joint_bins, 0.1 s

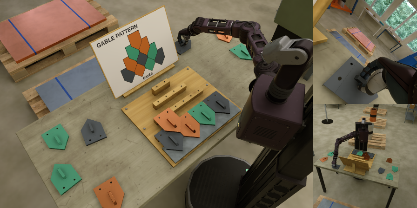R joints 59 72 -72 66 68 -43 31, 516 -545 21, 0 1 -100, 88 -48 0, 17, tips 13 25 104, 20 55 105, 5 55 105, -9 34 55, -18 33 50. Torso joints 626. Base. Camera 211 606 1055, 23 -54 -81, -93 -37 -2

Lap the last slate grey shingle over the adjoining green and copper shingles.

128 128 128 128 128 128 128 39 128 132 128 128 125 128 128 124 128 128 128 128 128 128 128 128 128 128 128
